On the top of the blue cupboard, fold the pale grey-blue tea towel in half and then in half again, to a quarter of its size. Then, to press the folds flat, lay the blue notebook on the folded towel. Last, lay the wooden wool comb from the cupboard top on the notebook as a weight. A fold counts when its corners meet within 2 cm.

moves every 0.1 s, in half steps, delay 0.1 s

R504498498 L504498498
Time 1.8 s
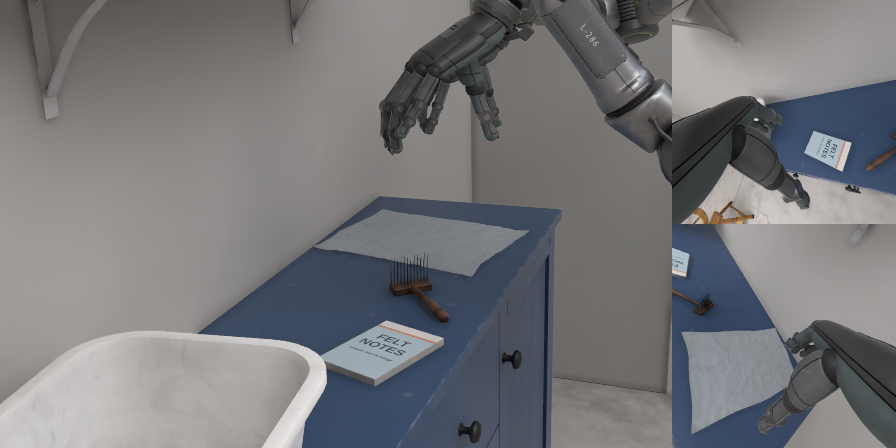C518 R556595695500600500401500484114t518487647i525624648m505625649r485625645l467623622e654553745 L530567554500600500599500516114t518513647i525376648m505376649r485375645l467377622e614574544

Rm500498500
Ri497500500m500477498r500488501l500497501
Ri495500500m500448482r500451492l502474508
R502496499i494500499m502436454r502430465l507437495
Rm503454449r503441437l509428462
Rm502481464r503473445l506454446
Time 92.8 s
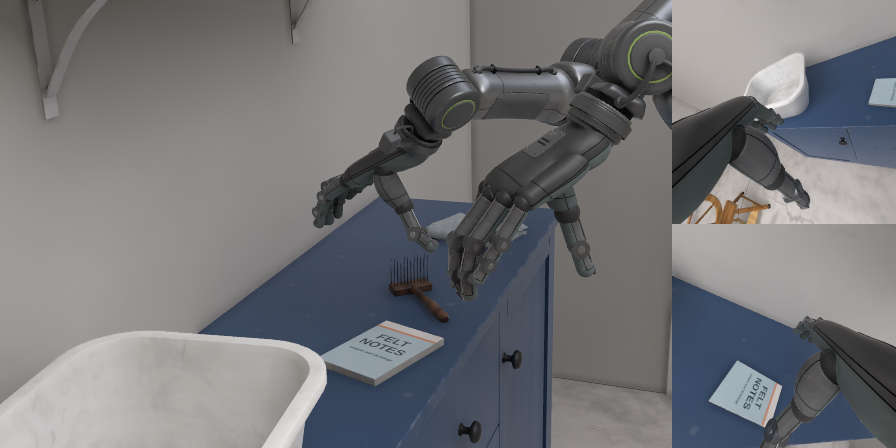C518 R506608559500600499427500568114t517457625i525654625m505654626r485655622l463650598e596559593 L542590479500600500599500516114t518513647i525376648m505376649r485375645l467377622e636586472

R503562503e495544498 L501562502e502558504
R503562503e495544498 L501562502e502558504
R504558505e495544498 L503558503e502556504
R504548505e495542498 L503548503e498552501
R504546505e495540498 L503546503e496550502
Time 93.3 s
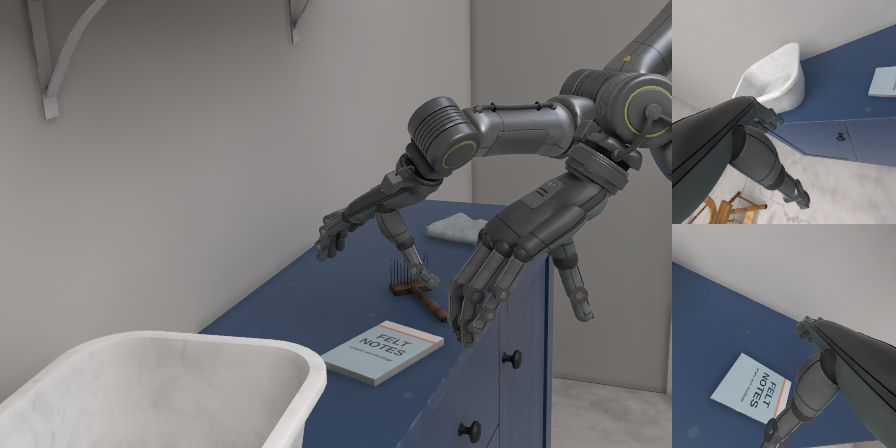C518 R506620559500600500427500568114t517457625i525654625m505654626r485655622l463650598e596568593 L542602479500600500599500516114t518513647i525376648m505376649r485375645l467377622e636596472

R503546503e493540499 L502546504e496548502
R503546503e493540499 L501546502e496548502
R503540503e493540499 L501540502e493546499
R503528503e493534499 L501528502e492536497
hold
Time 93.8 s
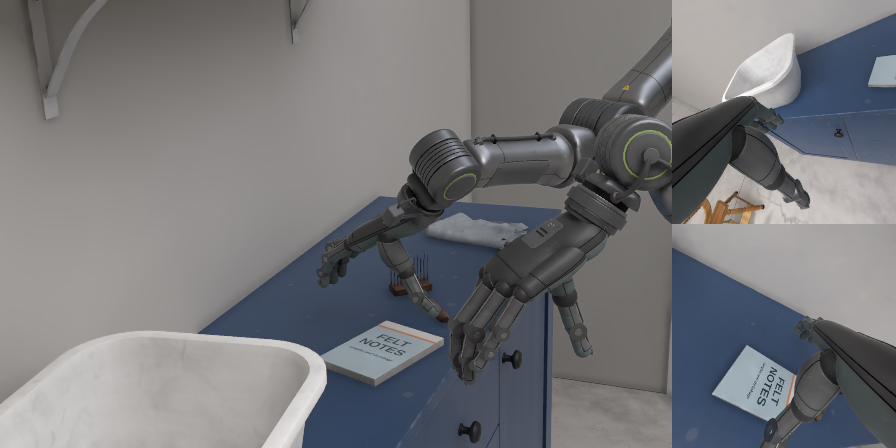C518 R506631559500600500427501568114t517457625i525654625m505654626r485655622l463650598e596581593 L542613479500600500599500516114t518513647i525376648m505376649r485375645l467377622e636609472

hold
hold
L503498503
hold
hold
R499516498t501503502i500497503m500497503r500497503l501498503
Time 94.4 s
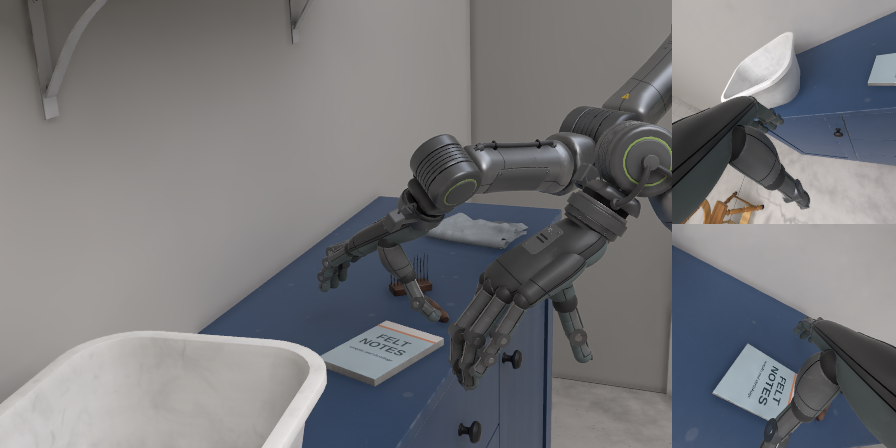C518 R506632559500600499427501568114t517457625i525654625m505654626r485655622l463650598e596582593 L542613479500600500599500516114t518513647i525376648m505376649r485375645l467377622e635610472

R498536495t501506506i500493506m500494506r500493506l502495506
R497556493t500509510i500490509m500491509r500490509l503492509
R495562494t500511509i500489509m500490509r500489509l503491510
R498554496t500512508i500489509m500489509r500489509l502493508
R502540499t500510505i500489508m500489508r500489508l501492507
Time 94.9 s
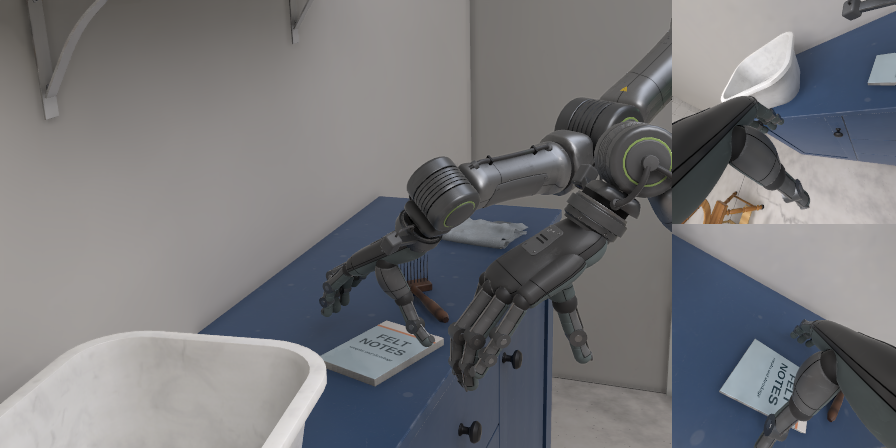C518 R505642557501600500427501568114t518468636i525643636m505644637r485643632l466641608e594576591 L542613479500600500599500516114t518513647i525376648m505376649r485375645l467377622e635610472

R505520502i500489508m500489508r500489508l500491507
Rt500503502i500496504m500495504r500496503l500495504
Rt500502502i500496503m500495503r500496503l500497503
R507496506t500502502i500497501l500496503
Rt500505503i500497501
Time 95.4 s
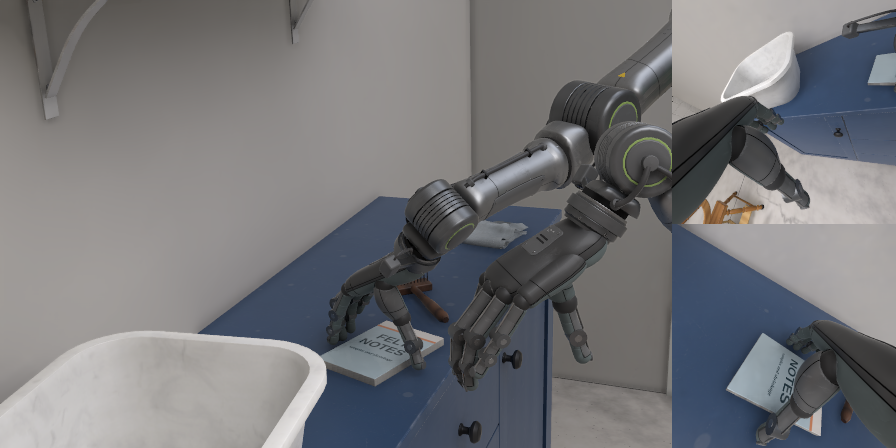C518 R504646556500600500427501568114t518477642i525632645m505632646r485632641l467632616e592572590 L542613479500600500599500516114t518513647i525376648m505376649r485375645l467377622e635610472

Rt500505501i500494502m500496501
Rt500501500i500498501m500497501r500497502l500499501
Rt500502501i500497502m500495502r500494503l500496503
Rt500502502i500498502m500496503l500495503
Rt500504502i500496502m500496502r500494501l500495503
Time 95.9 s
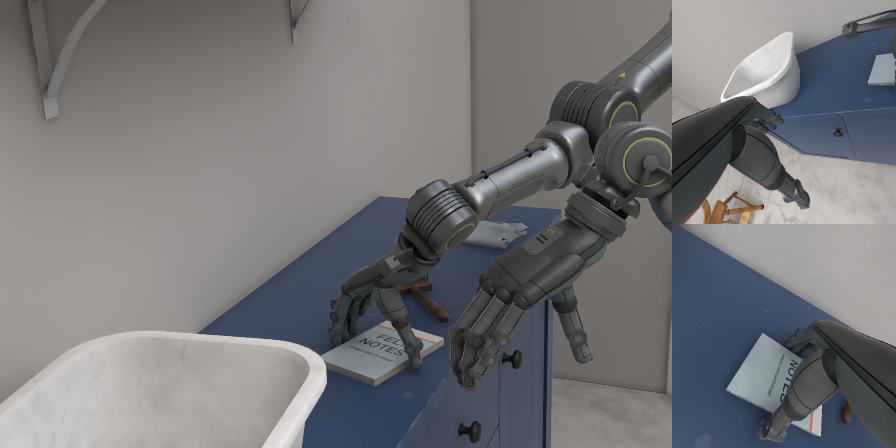C518 R504646556500600500427500568114t518481643i525627646m505628647r485628644l467627620e592572590 L542613479500600500599500516114t518513647i525376648m505376649r485375645l467377622e635610472

Rt500504502i500495502m500495501r500495500l500497502
Rt500504502i500495501m500494500r500495500
Rt500503502r500495500
Rt500504502i500495500r500495500l500498501
Rt500504501i500495500m500498501r500495500l500497502
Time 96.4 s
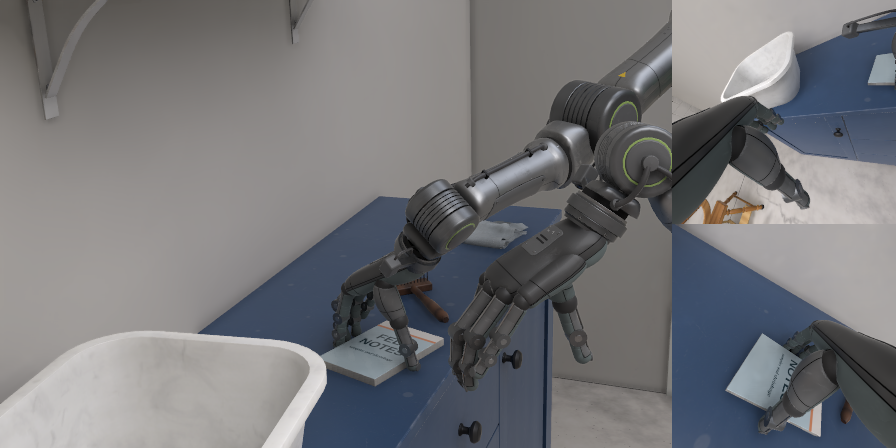C518 R504646556500600500427500568114t517487647i525620649m505624648r485619645l467622623e593572590 L542613479500600500599500516114t518513647i525376648m505376649r485375645l467377622e635610472

Rt500504501i500495500m500496501r499500500
Ri500495500m500493501r500501500l500499500
Ri500501500l500499501
Ri500501500l500497501
Rm500493501l500495502
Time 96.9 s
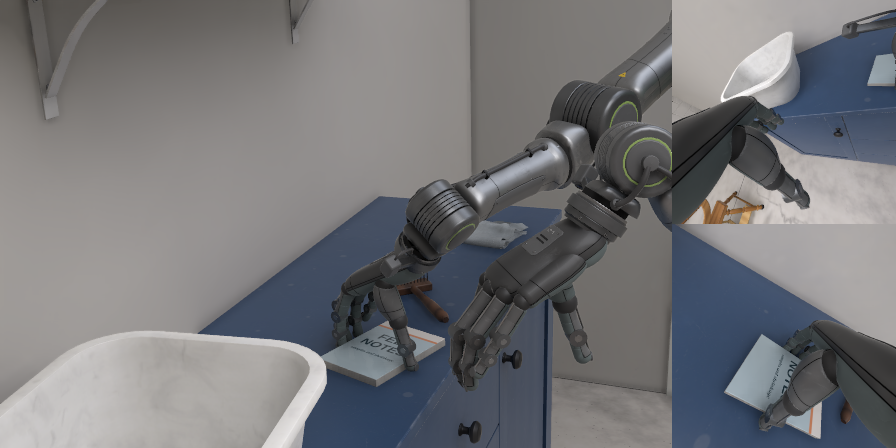C518 R504646556500600500427500568111t518489647i525616649m505622648r485617645l467616626e593572590 L542613479500600500599500516114t518513647i525376648m505376649r485375645l467377622e635610472

Rl500499500
Rl500505498
Rm500494500l500503499
Rl500502499
Rm500494500l500501500
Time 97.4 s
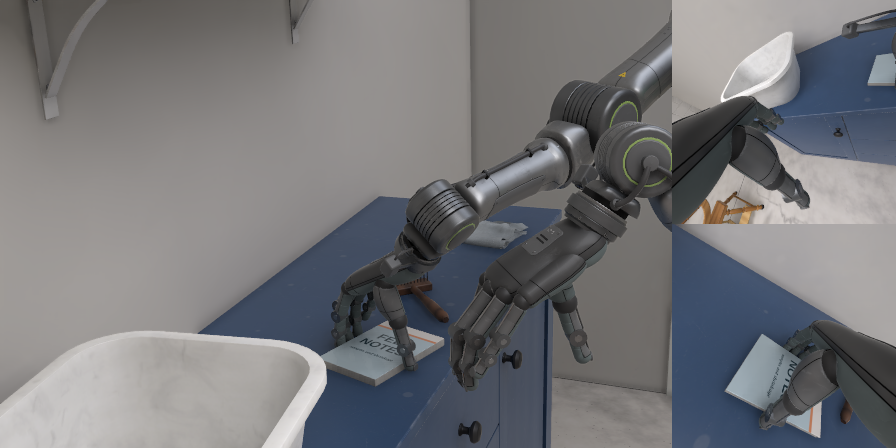C518 R504646556500600500427500568109t518490648i525617649m505618648r485618644l467617626e593572590 L542613479500600500599500516114t518513647i525376648m505376649r485375645l467377622e635610472

Rm500493501l500499500
Rt500504501i500497501m500498501r500499500l500498501
Rt500512502i500493501m500496501r500498500l500495502
Rt500521504i500489502m500494501r500497501
Rt500523504i500488502m500492501r500496501
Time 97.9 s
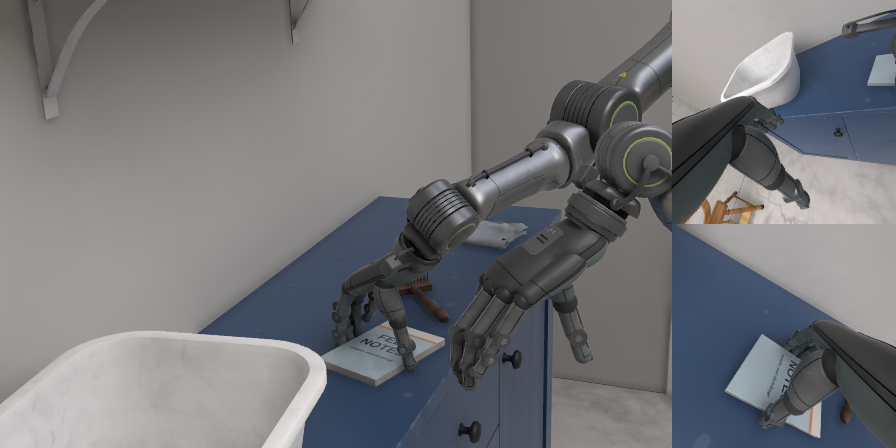C518 R504646556500600500427500568106t518492648i525616649m505617648r485617644l467613627e593572589 L542613479500600500599500516114t518513647i525376648m505376649r485375645l467377622e635610472

Rt500522503
Rt501521503i500487502r500497500
R508500507500500500500
hold
hold
R507500506
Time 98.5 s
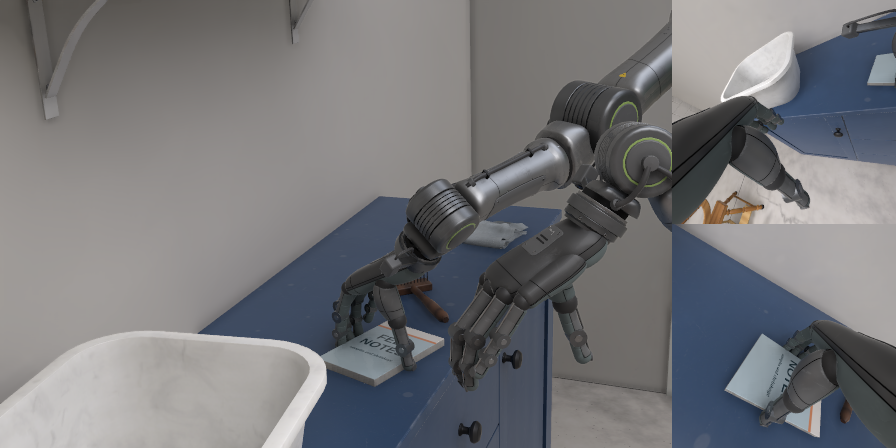C518 R504645556500600500427500568105t518493649i525616649m505617649r485617645l467612628e593573590 L542613479500600500599500516114t518513647i525376648m505376649r485375645l467377622e635610472

hold
hold
Rt499521502r500496501
hold
hold
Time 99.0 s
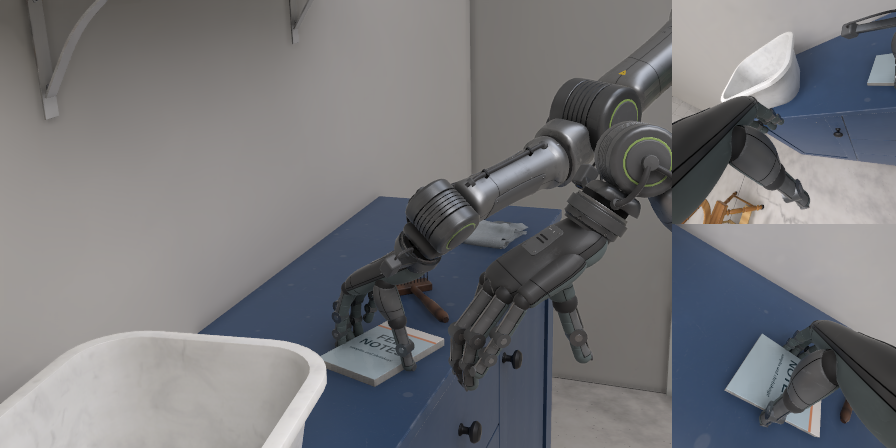C518 R504645556500600500427500568105t518493648i525616649m505617649r485617645l467612628e592571589 L542613479500600500599500516114t518513647i525376648m505376649r485375645l467377622e635610472

hold
R508484507
R508468507
R508448507t499521503r500498500
R508436507
